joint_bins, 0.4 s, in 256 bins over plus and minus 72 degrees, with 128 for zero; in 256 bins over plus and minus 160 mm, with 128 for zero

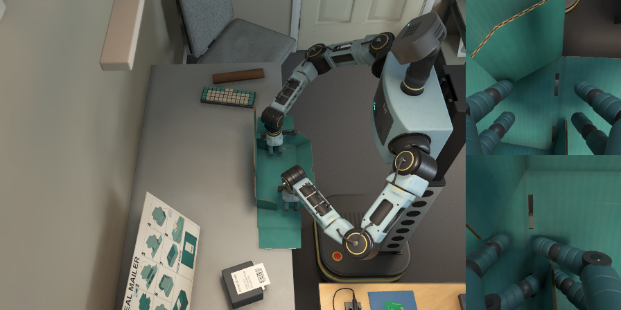R joints 52 30 -77 87 61 -85 -35, 439 -123 818, -8 -3 -100, -1 100 -3, 23, tips 19 -41 135, 19 -2 126, -19 12 129, -19 -4 123. L joints 40 44 -65 109 59 -81 -33, 398 126 854, 0 -17 -99, 0 99 -17, 59, tips 18 38 131, 19 -38 131, -19 -38 131, -19 38 131. Torso joints 759. Base. Camera 530 951 2409, 4 -55 -83, -100 -1 -5

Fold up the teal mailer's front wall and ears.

128 128 128 128 128 128 128 18 128 128 128 128 128 128 128 128 128 128 128 128 126 148 141 133 150 134 112 141 128 128 128 128 128 128 128 128 128 128 128 128 128 128 128 128
